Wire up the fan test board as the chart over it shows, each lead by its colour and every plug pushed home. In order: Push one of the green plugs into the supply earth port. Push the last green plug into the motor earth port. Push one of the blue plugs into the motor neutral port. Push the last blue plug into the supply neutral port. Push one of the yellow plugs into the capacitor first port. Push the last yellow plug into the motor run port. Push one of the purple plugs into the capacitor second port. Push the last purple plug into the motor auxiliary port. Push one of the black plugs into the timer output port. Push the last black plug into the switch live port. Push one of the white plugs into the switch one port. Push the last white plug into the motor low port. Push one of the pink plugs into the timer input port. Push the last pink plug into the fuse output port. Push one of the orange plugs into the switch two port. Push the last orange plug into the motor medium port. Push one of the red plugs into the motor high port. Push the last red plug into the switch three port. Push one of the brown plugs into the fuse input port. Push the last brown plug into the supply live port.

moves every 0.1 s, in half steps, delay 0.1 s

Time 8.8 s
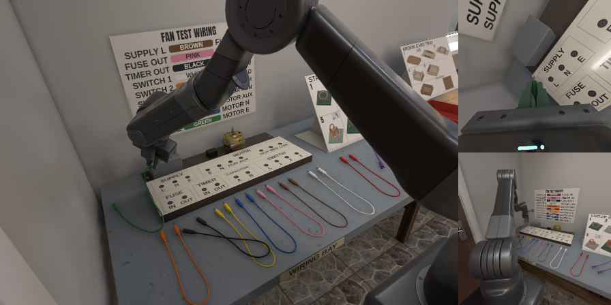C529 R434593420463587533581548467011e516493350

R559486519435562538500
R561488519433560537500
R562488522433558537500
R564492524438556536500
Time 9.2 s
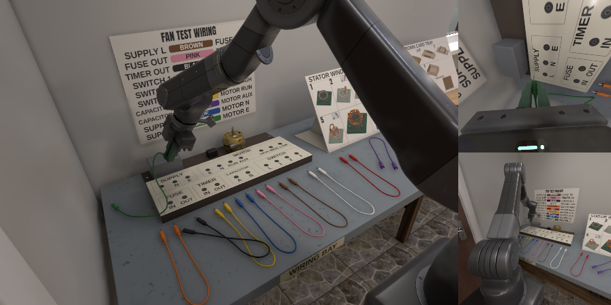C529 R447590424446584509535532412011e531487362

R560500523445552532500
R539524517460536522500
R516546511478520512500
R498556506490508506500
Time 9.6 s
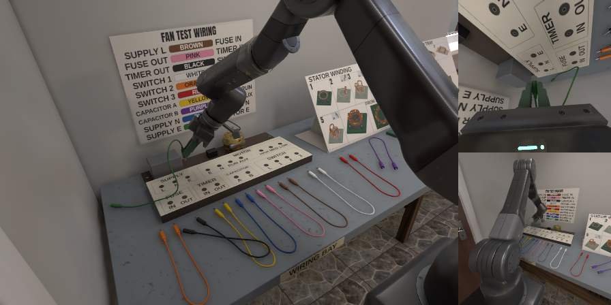C529 R457591429432574502501504400011e537486368

R491550502
R492536498
R495520496
R499508498
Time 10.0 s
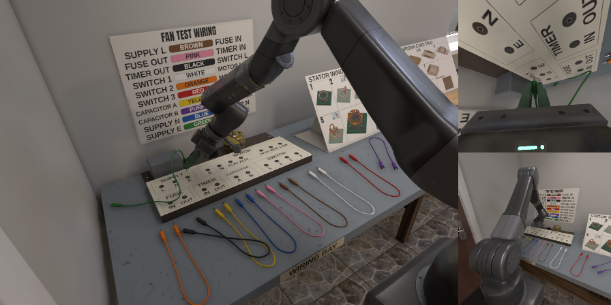C529 R456603429431572501498500400011e534493373

hold
hold
hold
hold
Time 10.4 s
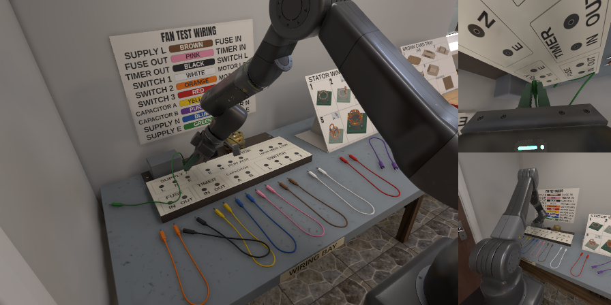C529 R455603429431572501498500400011e533494373

hold
hold
hold
hold
hold
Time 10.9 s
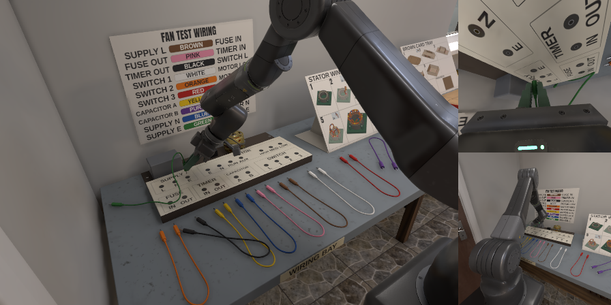C529 R455603429431572501498500400011e533494373

R502506499499500502500
R504516499
R504520499498500501500
R502518499
R502516499
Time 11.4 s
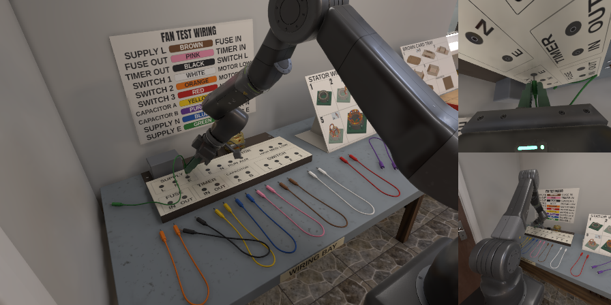C529 R456606429430571501498499400011e533496375

R502518499
R501522498501502496500
R500520500
R501520498499500496500
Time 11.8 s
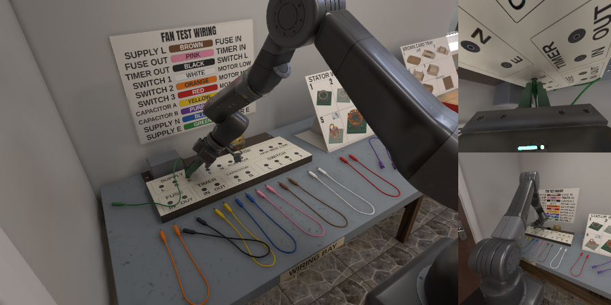C529 R456609429430571501498499400011e532497376

R501516498
R502504499501500498500
R502498499500500500500
R504496499
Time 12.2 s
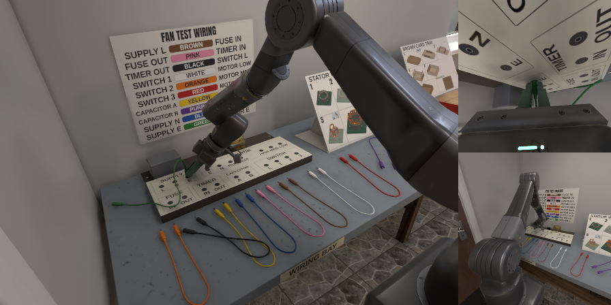C529 R455610429430572501498499400011e532498376

hold
hold
R502496499500500500513
hold
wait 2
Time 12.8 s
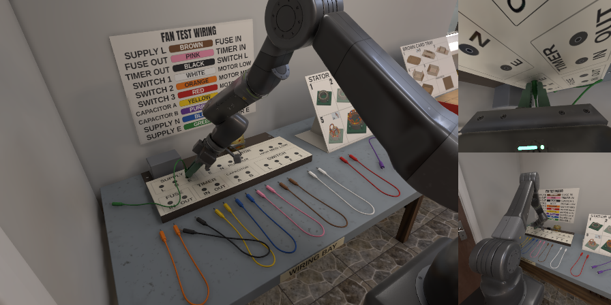C529 R455610429430571501498499400011e532498376

hold
hold
R506490500
R515476498
R530450498
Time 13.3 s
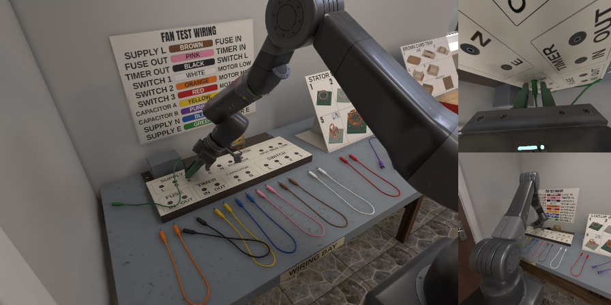C529 R456609429430572501498499400024e532497376

R546422499
R552402498502498499500
R549398495507496496500
R527416487520484489500
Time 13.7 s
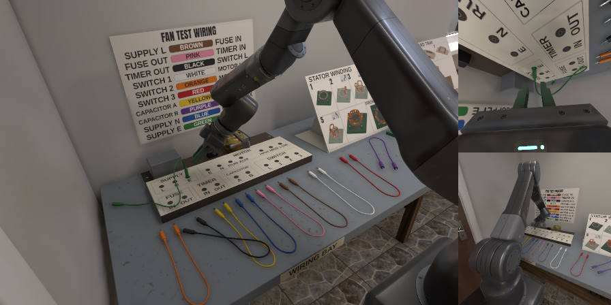C529 R464594429430572501498500400024e541486371

R490450478540470478500
R459482476559458469500
R443498475571448464500
R438504476577442464500
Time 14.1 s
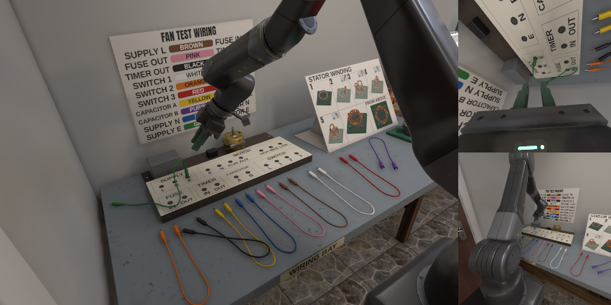C529 R464583426440580509519525405024e541478360

R440508477578438466500
R444510478575436469500
R445510480570434472500
R446514478567430475500
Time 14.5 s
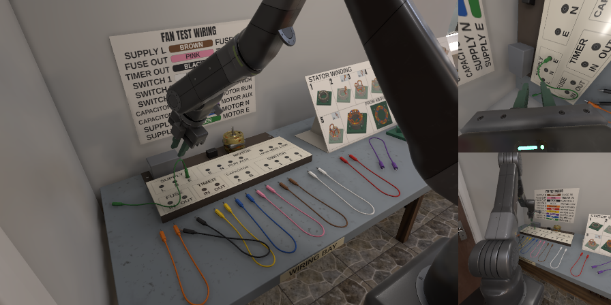C529 R451584421452582531565556449024e531480350

R446516478563428476500
R446518476558426479500
R444522476553424482500
R455518483543438487500e481526524
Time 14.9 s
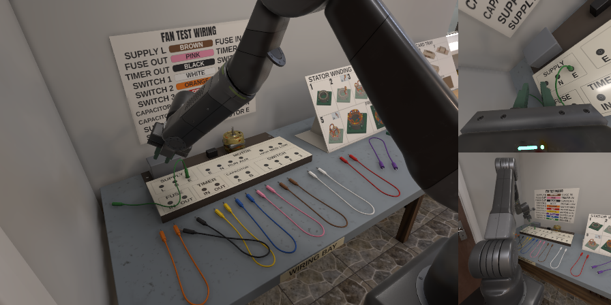C529 R439587417447574541584551517024e524484348

R472512490525460493500e496520530
R486510490512476495500e501514525
R488508492509480498500e496510515
R487508494509482498500e493512509
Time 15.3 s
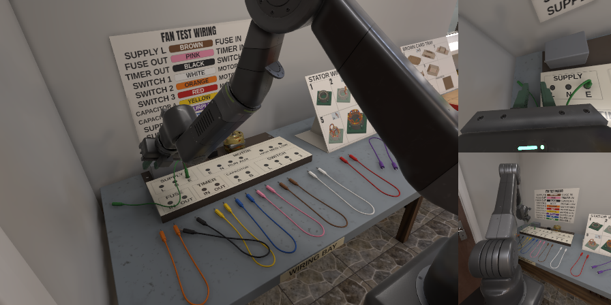C529 R432591414440570538576536554024e522488352

R487506494509482498500
R489504495509482496500
R489504495509482496500
R488506492509480496500
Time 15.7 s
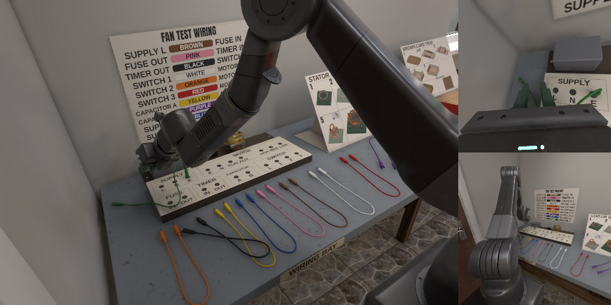C529 R429593413436569534568530566024e521491354

R471518485519462493500
R450532478530442490500
R444540476530438490500
R451538476526446491500
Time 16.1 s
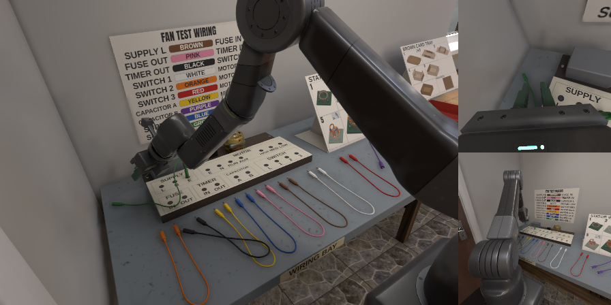C529 R422597410432569525548516586024e518496358

R468528482518460495500
R480516488511476497500
R493506494504488499500
R499500498
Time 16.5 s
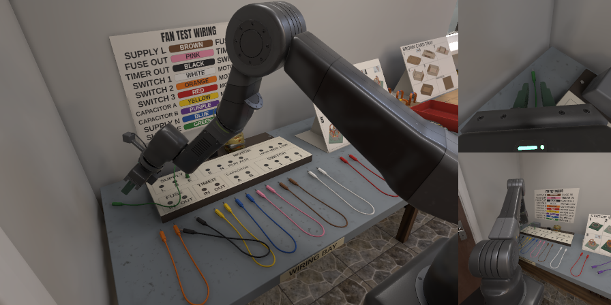C529 R414604406430570514521501598024e514504362

hold
R502498499500500500500
hold
hold
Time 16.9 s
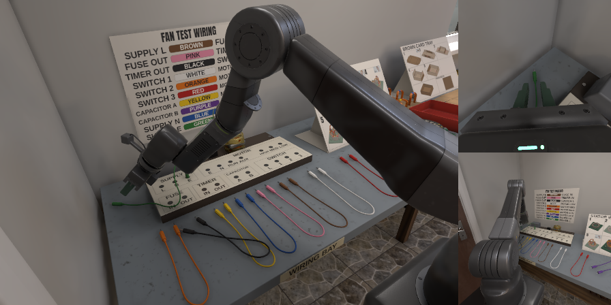C529 R413605405430570513519500598024e514505363

R487508502
R469520506500498500500
R456536508499498498500
R454542510499498498500
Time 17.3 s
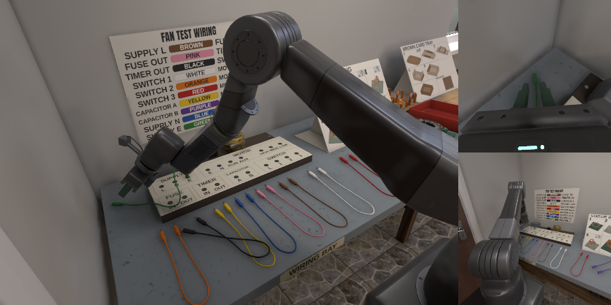C529 R410607406430570513518500598024e512509364

R462542508501498498500
R476536504501498498500
R487524501
R496514501
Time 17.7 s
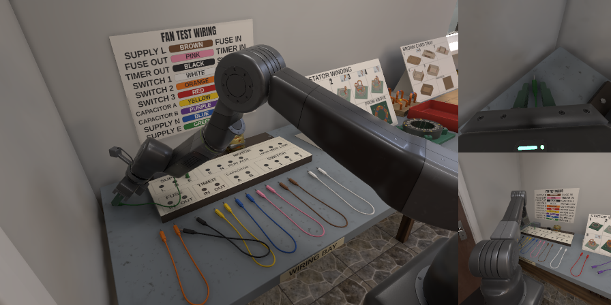C529 R401616408431572512517500599024e508521367

R500504500
hold
hold
R502498499500500500476
hold
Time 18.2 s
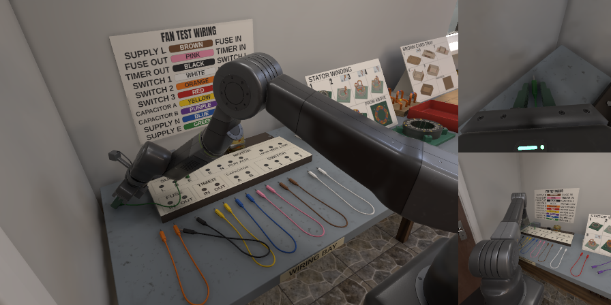C529 R400618408431572512517500599024e507523368

hold
hold
hold
hold
R504476499
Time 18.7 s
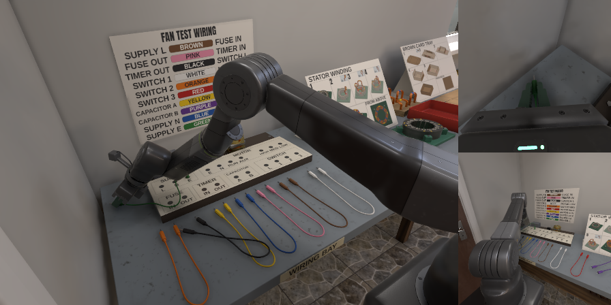C529 R400619408431572512517500599011e507523368

R506454500
R515426498496504501500
R529416494490508499500
R557424489476520495500
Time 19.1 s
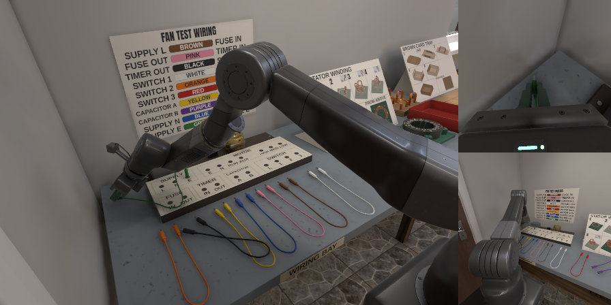C529 R402608408431572512519502598011e512513366

R586448483460534493500
R605464482443550494500
R615472483433562495500
R613476489429570494500
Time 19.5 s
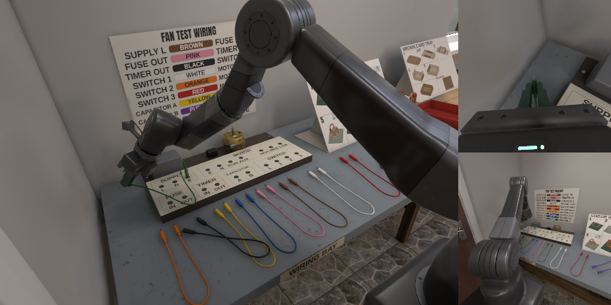C529 R420597405437577506546531583011e523496365

R607480495426576496500
R600484506426580496500
R592484514426584498500
R585484524428586498500
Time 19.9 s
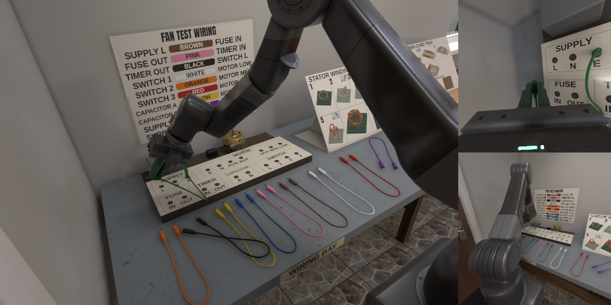C529 R442593405440580499578559520011e535486366

R579486535430586499500
R574488546429584501500
R570490555430584503500
R566490569432584504500
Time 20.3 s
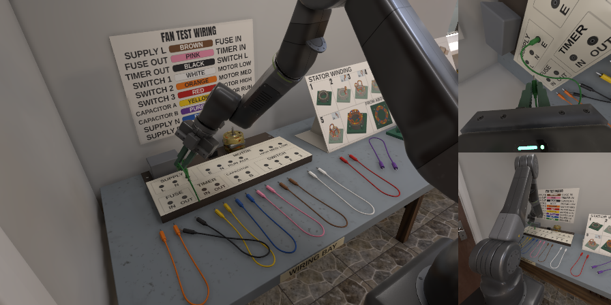C529 R457590411438579496569551449011e543483369

R565490579434584504500
R561494586442576506500
R553504586452566507500
R531526567467546507500
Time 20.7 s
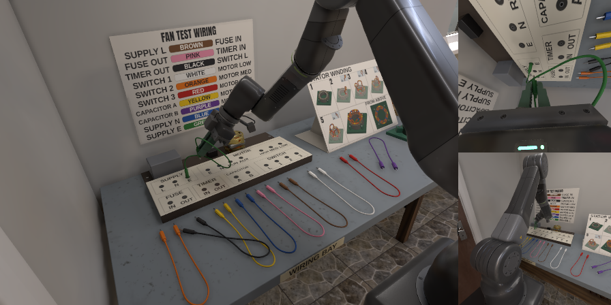C529 R472589430433574498515512402011e553485378

R509546540482526505500
R495554517
R489552503500504500500
R490538499
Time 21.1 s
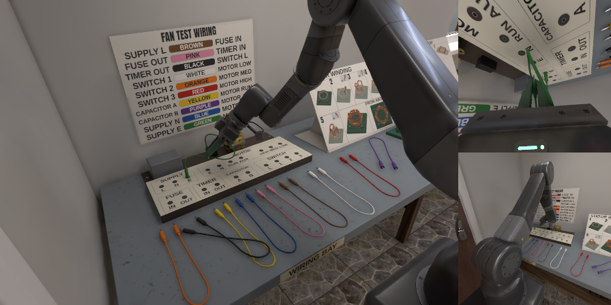C529 R474597438430572501498499400011e551492384

R494522498
R499508498
hold
R501498498
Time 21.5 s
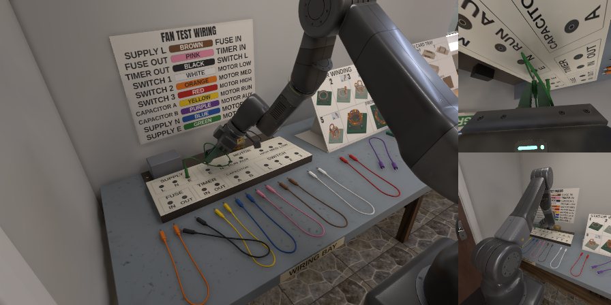C529 R472603438430572502497500400011e549495386

hold
hold
hold
R501498498
R499498498
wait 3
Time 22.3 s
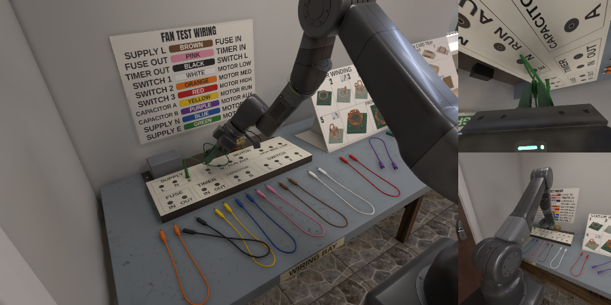C529 R472603438431572502497500400011e548495386

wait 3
R502506499499500504500
R503512497500500508500
R502514499500500508500
R502510499
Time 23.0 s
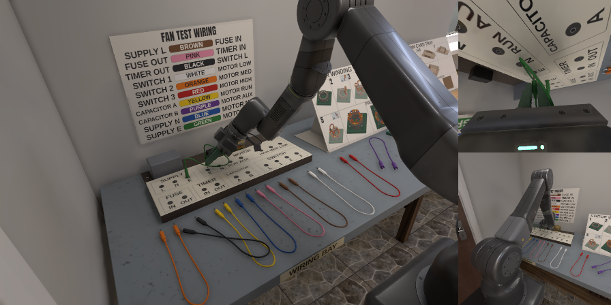C529 R472605438428569501498499400011e548497387

R502510499
R501512498
R501514498
R501518498501500498500
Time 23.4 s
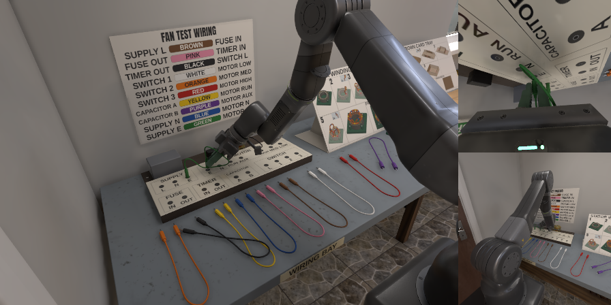C529 R472607438427568501498499400011e547498388

R499522498499500496500
R499522498
R499520498
hold
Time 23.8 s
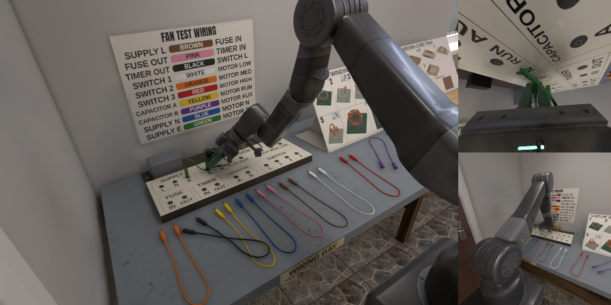C529 R472609438427569501498499400011e547500389

R501508498
R502504499501500498500
R502502499
hold
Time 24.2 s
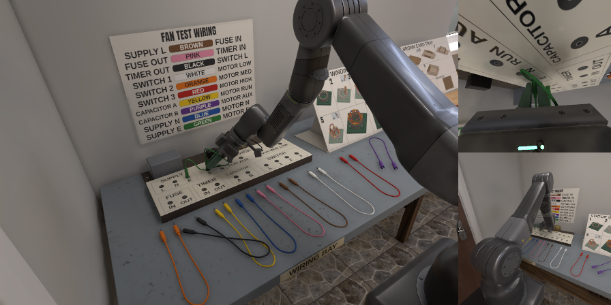C529 R472609438427568501498499400011e547500389

hold
R502492499
R502482499
R502470499
R505460495
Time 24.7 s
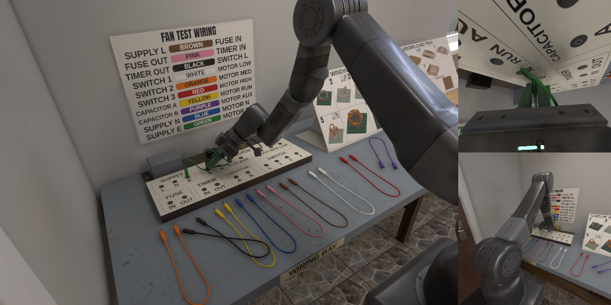C529 R472609438428569501498499400011e547499388

R516460480
R526464466
R529478463
R525500470
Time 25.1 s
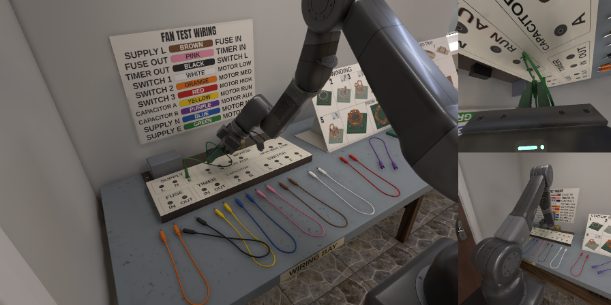C529 R476600434428569502497500400011e551490382

R513522483
R504532495
R488526513
R475510528
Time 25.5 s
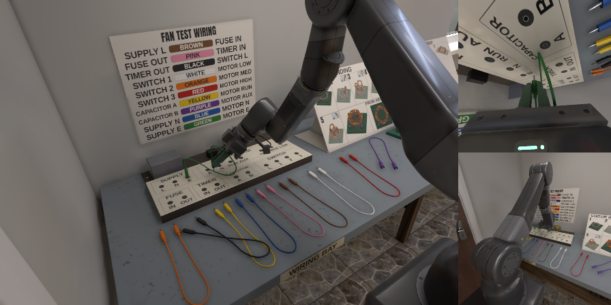C529 R478605431428569501498499400011e549493384

R472500534
R477498529
R487498517
hold
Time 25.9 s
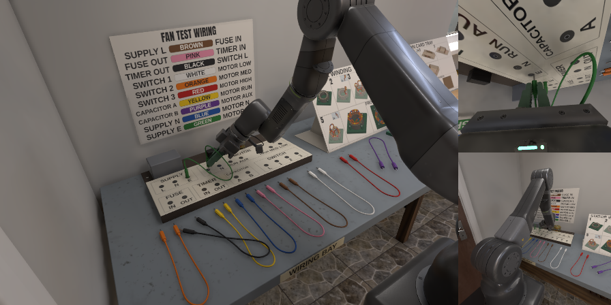C529 R473605437428569501498499400011e548497387

hold
hold
hold
hold
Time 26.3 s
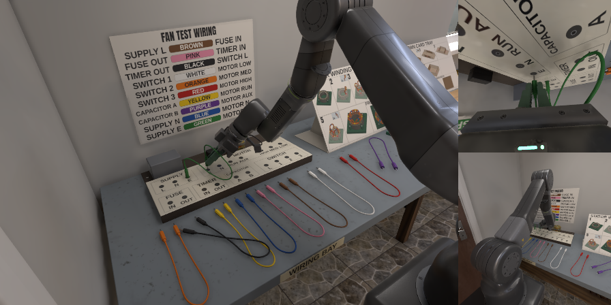C529 R472605438428569501498499400011e548497387

hold
hold
hold
hold
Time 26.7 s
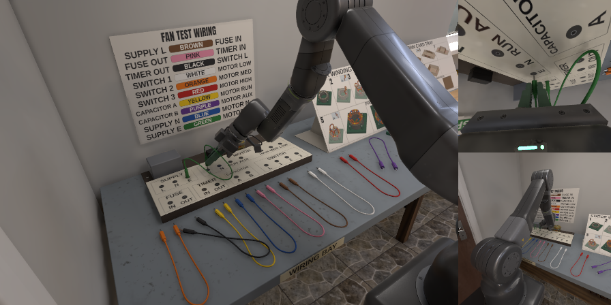C529 R472605438428569501498499400011e548497387

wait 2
R502502501502500501500
R502508501
R501514498
R501516498
R501518498
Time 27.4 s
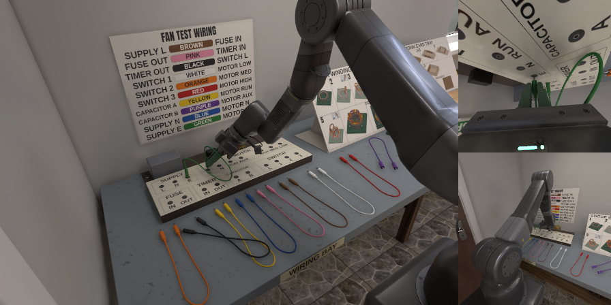C529 R472607438427569502498500400011e547499388

R501522498499500496500
R498522499
hold
hold
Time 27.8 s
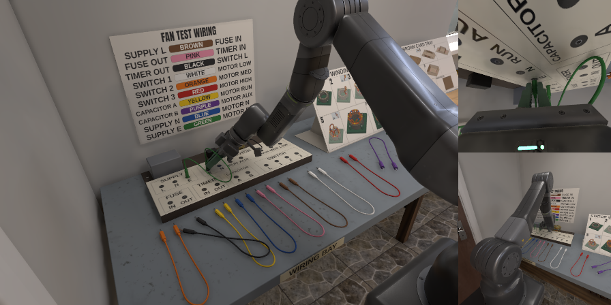C529 R472609438428569501498500400011e546500389

R501504498501502498500
R502498499500502500500
hold
hold
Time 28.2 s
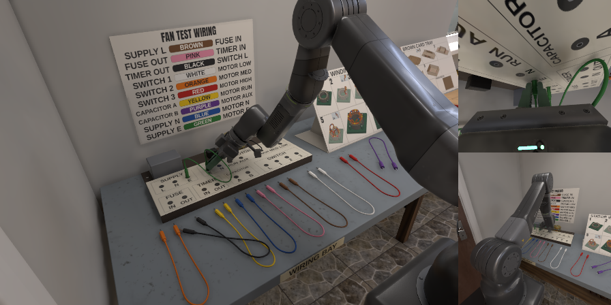C529 R472610438428569502497500400011e546500389

R502498499502500501513
hold
hold
hold
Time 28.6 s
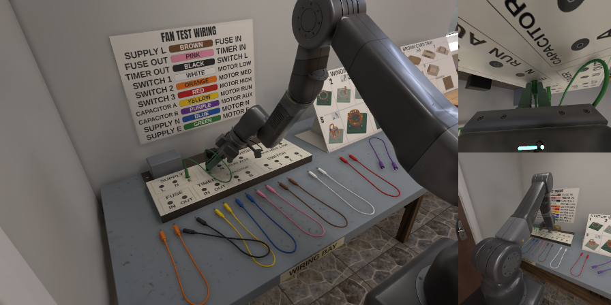C529 R472610438427569502497500400016e546500388

R502494499
R509484498
R520468497
R534440497
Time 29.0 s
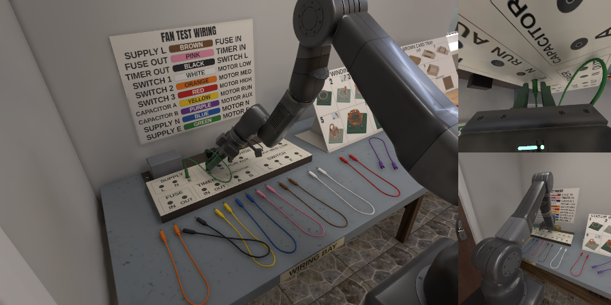C529 R473608438427569502497500400024e548497387

R546416499
R554402494502498499500
R556404487508494494500
R549428466523486484500
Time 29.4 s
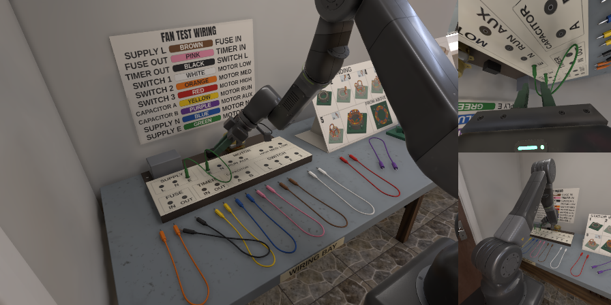C529 R482593438428569503497501400024e556487382

R541458445541474474500
R530486432558460465500
R525504428570450458500
R522514431574444452500
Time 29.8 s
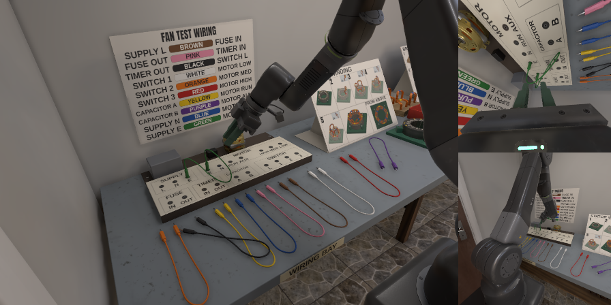C529 R491583428439579512518528406024e563473367

R521518435572440450500
R519522439568438451500
R519526441564436452500
R518532443559434452500
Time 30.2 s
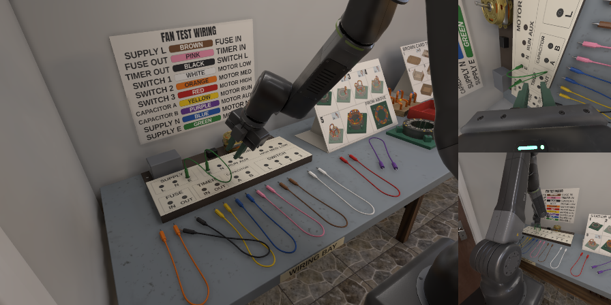C529 R495586414459585534567553449024e561466354

R518538443555436451500
R521544440549436452500
R522546438545438452500
R518544443537446458500
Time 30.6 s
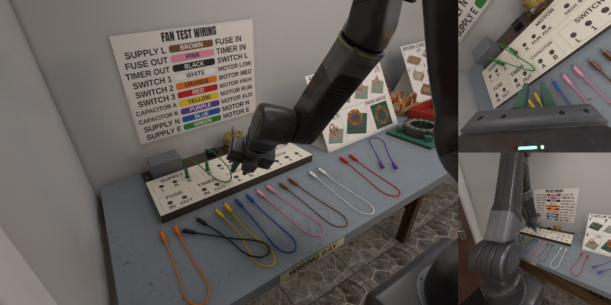C529 R499594402468580551594532509024e555467351

R515540448526456468500
R510528463517470478500
R508516477510482488500
R505508489504492495500
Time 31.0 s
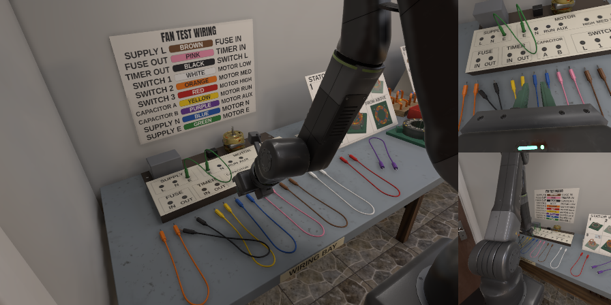C529 R502603391469576557589503545024e547471352

hold
hold
hold
R495510511
